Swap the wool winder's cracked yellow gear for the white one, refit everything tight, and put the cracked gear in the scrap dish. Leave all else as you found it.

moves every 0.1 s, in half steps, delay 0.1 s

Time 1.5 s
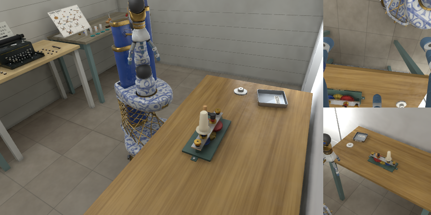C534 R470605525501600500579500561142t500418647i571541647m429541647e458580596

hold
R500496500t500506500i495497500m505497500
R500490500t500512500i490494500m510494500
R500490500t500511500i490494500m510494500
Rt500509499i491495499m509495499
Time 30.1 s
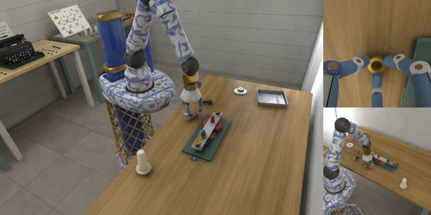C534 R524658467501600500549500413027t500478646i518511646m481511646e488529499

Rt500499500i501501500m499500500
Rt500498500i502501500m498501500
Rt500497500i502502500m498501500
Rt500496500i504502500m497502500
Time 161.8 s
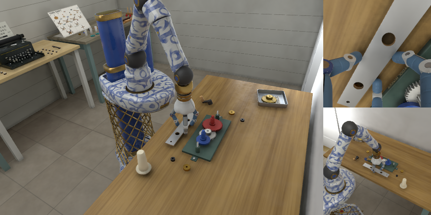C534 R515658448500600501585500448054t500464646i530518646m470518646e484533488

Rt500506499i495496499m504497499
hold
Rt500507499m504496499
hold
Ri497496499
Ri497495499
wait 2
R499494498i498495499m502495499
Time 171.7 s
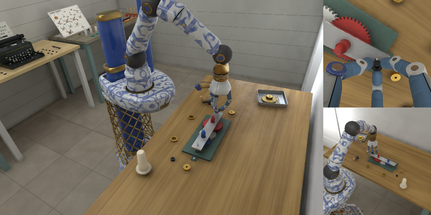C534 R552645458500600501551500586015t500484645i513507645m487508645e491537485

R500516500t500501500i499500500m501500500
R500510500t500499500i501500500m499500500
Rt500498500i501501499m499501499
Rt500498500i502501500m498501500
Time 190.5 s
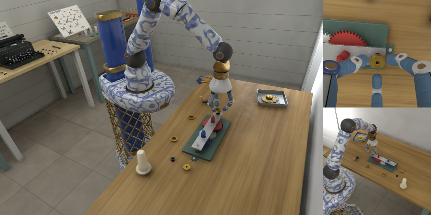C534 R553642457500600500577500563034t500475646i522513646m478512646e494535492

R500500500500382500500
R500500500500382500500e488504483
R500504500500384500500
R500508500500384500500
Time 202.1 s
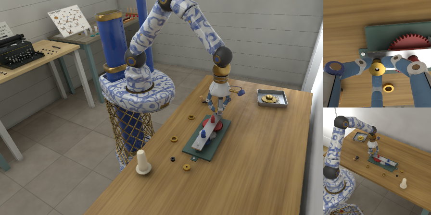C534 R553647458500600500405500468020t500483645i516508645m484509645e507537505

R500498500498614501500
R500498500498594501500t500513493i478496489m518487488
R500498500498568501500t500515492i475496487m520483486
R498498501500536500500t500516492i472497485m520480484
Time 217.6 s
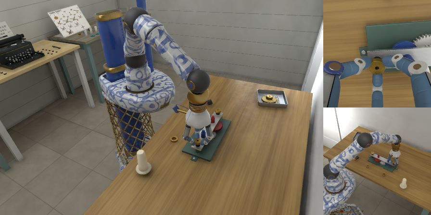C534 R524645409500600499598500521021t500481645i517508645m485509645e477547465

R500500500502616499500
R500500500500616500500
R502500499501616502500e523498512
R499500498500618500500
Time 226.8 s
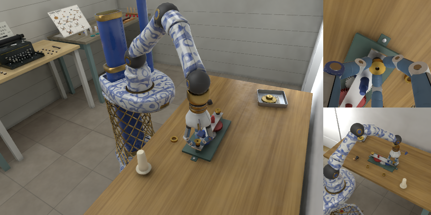C534 R524646409501600500422500563021t500482645i516510645m483509646e502548479

R500500500500604500500t500506497i492495496m509495496e531514513
R498502501500582500500t500499500i499500500m500499500e558534524
R500500500t500499500i500501500m499500500e572550530
R502498499500486500500t500499500i501501500m499500500e543532518
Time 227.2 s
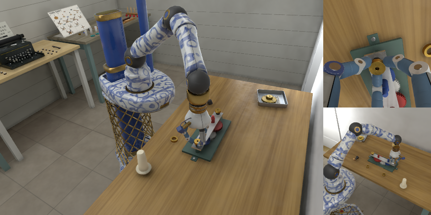C534 R524646409501600500479500598024t500481645i518510646m483510646e511552483

R499498498500438500500t500498500i501501500m498501500
R498498501500404500500t500497500i501500499m497501500
R500496500500388500500t500498500
R500490500500384500500m498501500
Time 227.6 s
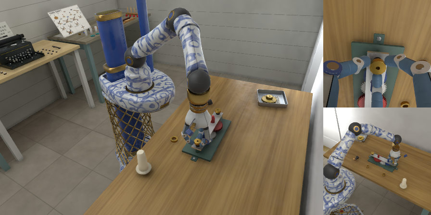C534 R524645409501600500434500575029t500478645i520511646m481511646e515555485

R500488500500384500500t500498501i501501501
R500488500500382500500t500497501i501501501m499501500
R500490500500382500500i501501501m499501500
R500492500502384499500
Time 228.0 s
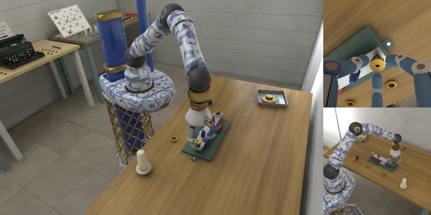C534 R524643409500600500400500498032t500476646i521512646m479512646e508550483

R498494501502384499500i501500500
R498496501500382500500t500499500
R500500500500384500500
R502500499500384500500
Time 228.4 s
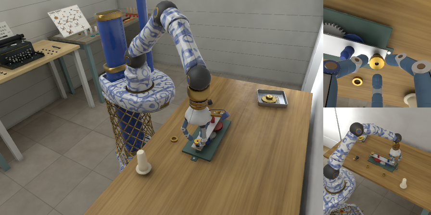C534 R524642409500600500446500416034t500475646i522512646m478513646e500546479

R500500500502384499500
R498500501502382499500
R500498500502382499500
R500498500500384500500
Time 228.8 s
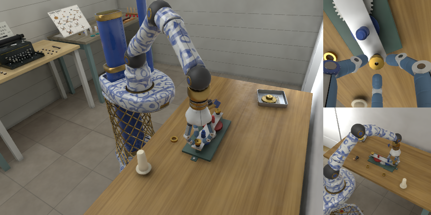C534 R524642409500600500520500402035t500474646i522512646m478513646e496545477

R500500500500384500500
R500500500502384499500
R500500500502384499500
R500500500500384500500
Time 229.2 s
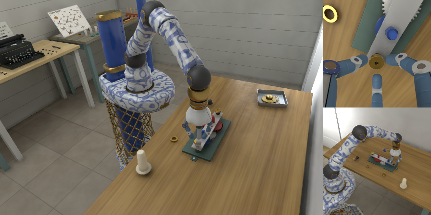C534 R524642409500600500592500461035t500474646i522512646m478513646e489544473

R500500500500384500500
R500500500500384500500
R500500500502382499500
R500500500502384499500
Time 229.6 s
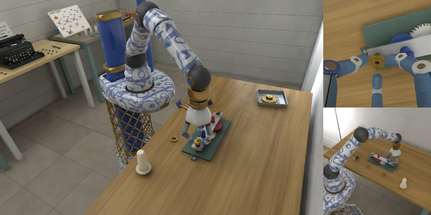C534 R524642409500600500593500536035t500474646i522512646m478513646e485544471

R500500500500384500500
R500502500499384498500
R498504501499384498500
R498508501500382500500
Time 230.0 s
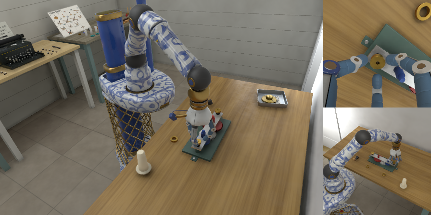C534 R524643409500600500533500594035t500474646i522512646m478513646e480545468

R500510500500382500500
R500512500500384500500
R500510500500396500500t500504500i496498500m504498500e467518477
R501510504502418499500e441538460
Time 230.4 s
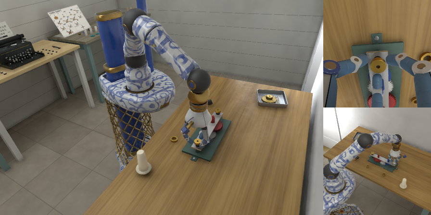C534 R524645409500600500449500586034t500475646i522512646m478513646e474548464

R500504500500450500500t500504500i496498500m504498500e434544458
R497498497499480498500t500501499i498499499m501499499
R500498500499496498500t500506498i492496497m508495497
Rt500511496i486492493m515491493
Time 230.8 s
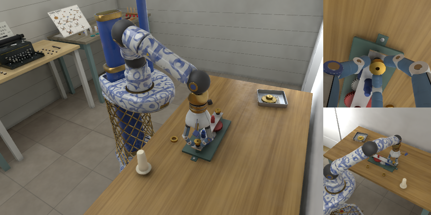C534 R524645409500600500425500566026t500479646i518510646m481511646e464554457

Rt500513494i482490490m518489490
R502498499500514500500t500509496i485492492m515492492
R502498499500536500500m516492492
R500498500500566500500t500509496i485492492
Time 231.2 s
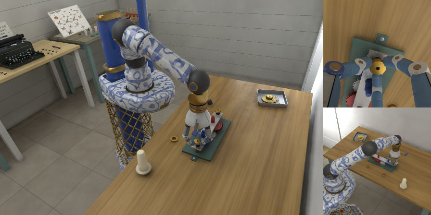C534 R524646409500600500430500572022t500482645i517509646m483510646e464554457

R500500500500594500500t500510495i483491490m517490490
R500500500500610500500
R500498500500616500500
R500498500500618500500i482492491m516490491
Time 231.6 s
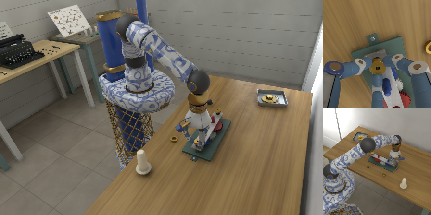C534 R524646409501600500493500600021t500482645i517509645m484510645e468551460

R500498500500618500500
R500500500500616500500
R502500499500616500500
R502498499500618500500e520494510
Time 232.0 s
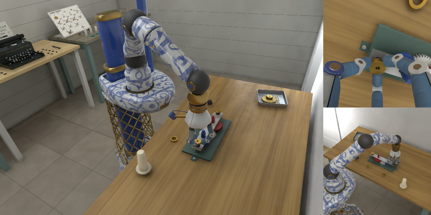C534 R524646409501600500573500569021t500482645i517508646m484509645e474548463

R500498500502616499500
R500500500502616499500t500512494i481494490m515491491
R502500499500616500500
R502498499500618500500
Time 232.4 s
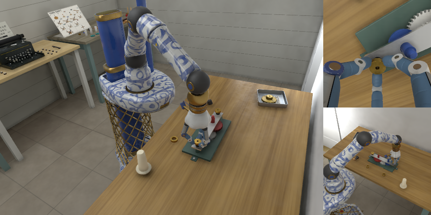C534 R524646409501600500599499489021t500482645i517508645m484509645e478547466

R502500499500618500500
R502500499501618502500
R502498499500616500500
R502500499498616501500
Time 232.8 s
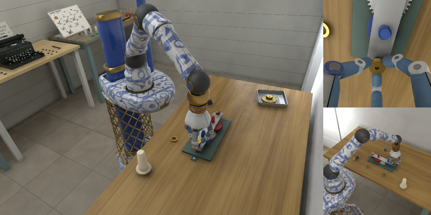C534 R524646409500600500546500411021t500481645i516508645m483509645e485546470

R502500499498618501500
R502498499500618500500
R502498499500616500500i483493492
R502500499500616500500
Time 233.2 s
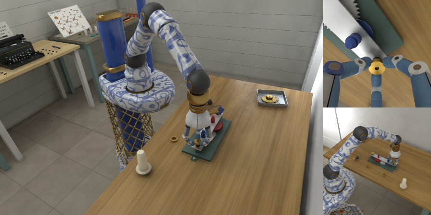C534 R524646409500600500471500404021t500482645i516509645m483509645e490545473

R499500498498616501500
R499500498498616501500
R500500500500618500500
R500500500500618500500
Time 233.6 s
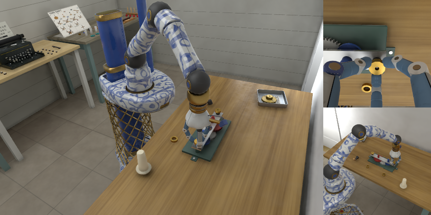C534 R524646409501600500408500460021t500482645i516509645m482509646e496546476

R500500500501616502500
R500498500501616502500
R500500500500618500500
R500500500498618501500
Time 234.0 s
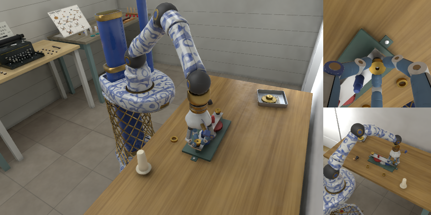C534 R524646409501600500416500554021t500482645i516510646m483509646e503548479

R500500500499616503500t500511495i483492491m518491491
R500500500500604500500t500506498i491496496m509496496
R498502501500580500500t500500499i499500500m500499500e555534520
R500500500t500499500i500501500m499500500e572550530
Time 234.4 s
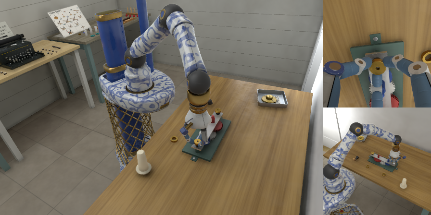C534 R524646409501600500470500595022t500482645i516510646m482510646e507550481

R502498499499486503500t500499500i501501500m499501500e543532518
R500498500500440500500t500498500i501501500m498501500
R498498501502406499500i501500499
R499496498500388500500
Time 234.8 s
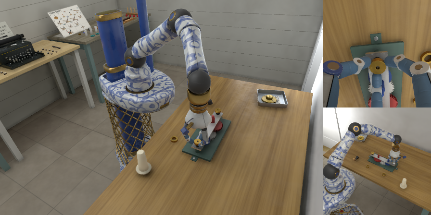C534 R524646409500600500443500582028t500479645i519511646m480511646e514555484

R500490500500382500500
R500488500500382500500t500498501i502501501m499501500
R498488501500384500500t500497501i502501501
R500490500502382499500t500497501m499501500
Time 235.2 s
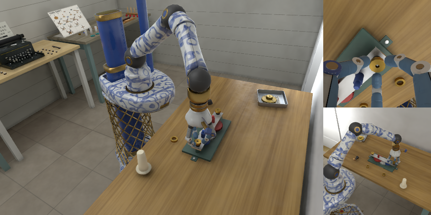C534 R524644409500600500402500520030t500478645i520512646m479511646e509551483

R500492500502382499500t500498501i502501500m499501500
R500496500500384500500
R500498500500384500500
R500498500502384499500t500499500
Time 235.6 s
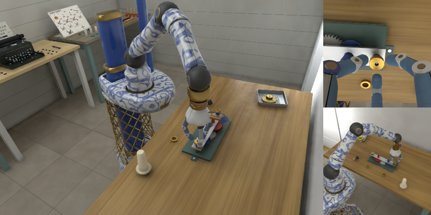C534 R524643409500600500422500438034t500475646i522513646m478512646e503547481

R500498500502382499500
R500500500502382499500
R500500500502384499500
R500500500499384498500
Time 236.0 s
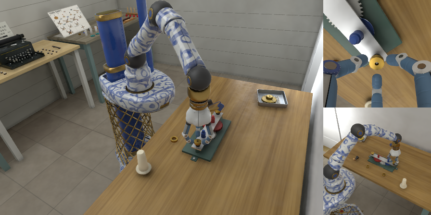C534 R524643409500600500498500400035t500474646i522513646m478512646e497546477

R500500500499384498500
R500500500500384500500
R500500500503384501500
R500500500502382499500
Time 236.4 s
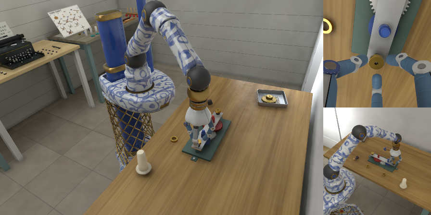C534 R524643409500600500575499434035t500474646i522513646m478512646e491544475

R500500500500382500500
R498500501500382500500
R500500500500384500500
R500500500500384500500
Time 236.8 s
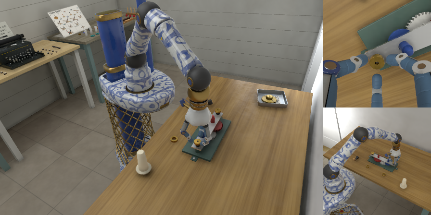C534 R524643409500600500599500515035t500474646i522513646m478512646e486544471

R500498500500384500500
R500500500502384499500
R500502500502382499500
R500506500500382500500
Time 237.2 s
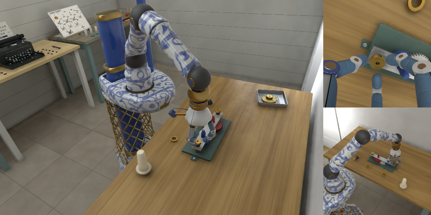C534 R524643409500600500552500585035t500474646i522513646m478512646e481545468

R501508502499384498500
R500512500499384498500
R498512501500384500500
R498510501500396500500t500505500i496498500m503498500e470518478
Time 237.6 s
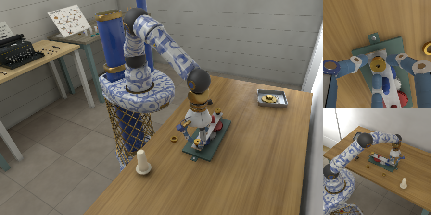C534 R524645409500600500468500595035t500474646i522513646m478512646e475547464

R501508504502420499500e444534461
R500504500500450500500t500505500i496498500m504498500e436542457
R499500496499478498500t500501500i499500500m500501500
Rt500504498i495497498m505497498
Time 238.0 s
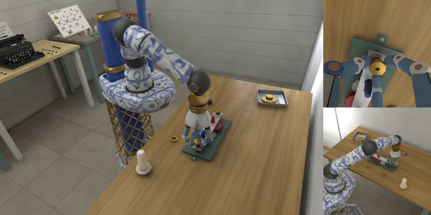C534 R524646409500600500425500566027t500480647i518511646m481511646e464555456

Rt500508496i489494495m511494495
Rt500506498i492495497m508495497
R500498500500514500500t500509497i488493494m512493494
R500498500500536500500t500514494i482489490m519490490
